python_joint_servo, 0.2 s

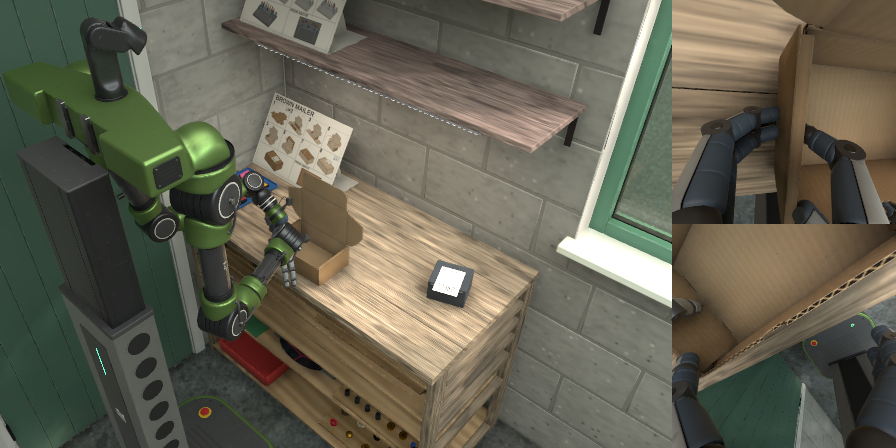R joints -17 -8 103 40 -57 128, 460 -18 906, 14 20 -97, -50 -83 -25, 126, tips 0 -97 131, 12 93 134, -12 93 134. L joints -5 9 82 49 -78 86, 562 73 889, 22 -17 -96, -3 -99 16, 4, tips 0 10 141, 12 -11 142, -12 -11 142. Torso joints 742. Camera -544 -1166 2274, 58 53 -62, 67 -74 0
right.servo_j([-0.302, -0.133, 1.804, 0.692, -0.989, 2.226])
right.gripper.move(0.126)
right.move_thumb(0.000, -0.097, 0.131)
right.move_index(0.012, 0.093, 0.134)
right.move_middle(-0.012, 0.093, 0.134)
left.servo_j([-0.094, 0.158, 1.439, 0.862, -1.368, 1.493])
left.gripper.move(0.004)
left.move_thumb(0.000, 0.010, 0.141)
left.move_index(0.012, -0.011, 0.142)
left.move_middle(-0.012, -0.011, 0.142)
torso.move(0.742)

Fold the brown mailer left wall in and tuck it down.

right.servo_j([-0.329, -0.100, 1.747, 0.600, -1.034, 2.282])
right.move_thumb(0.000, -0.080, 0.139)
right.move_middle(-0.012, 0.093, 0.135)
left.servo_j([-0.089, 0.161, 1.430, 0.870, -1.375, 1.493])
left.gripper.move(0.000)
left.move_thumb(0.000, 0.007, 0.140)
left.move_index(0.012, -0.010, 0.143)
left.move_middle(-0.012, -0.010, 0.143)
torso.move(0.740)
